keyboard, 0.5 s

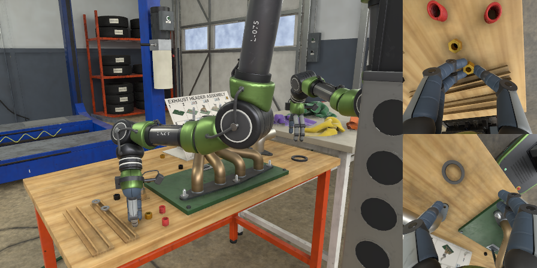R 388 322 1215, 0 100 0, -3 0 -100, 100, tips 0 -59 145, 12 58 147, -12 58 146. L -191 434 742, -2 100 9, 20 9 -98, 9, tips 0 14 144, 12 -13 146, -12 -12 146. Base. Camera 453, 0 25 97, 100 1 0

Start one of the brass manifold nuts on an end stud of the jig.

L> r17 x9 middle 0 2 0
